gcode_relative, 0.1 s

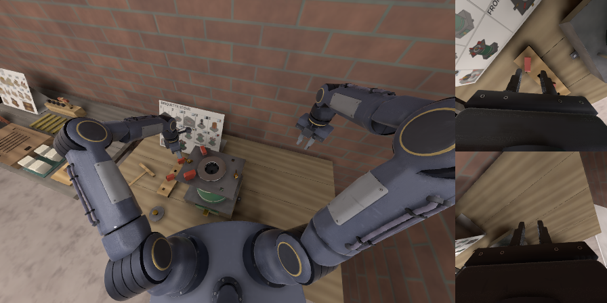R 427 -344 1106, 0 -1 -100, -79 -61 1, 26. L 561 234 907, 0 0 -100, -95 -31 0, 38. Base. Camera 46 -5 1593, 60 -4 -80, -6 -100 0

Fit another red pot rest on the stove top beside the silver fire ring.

T2 G91 G1 X1.1 Y1.9 Z-9.4 A0.0 B-0.1 C0.6 S38.4
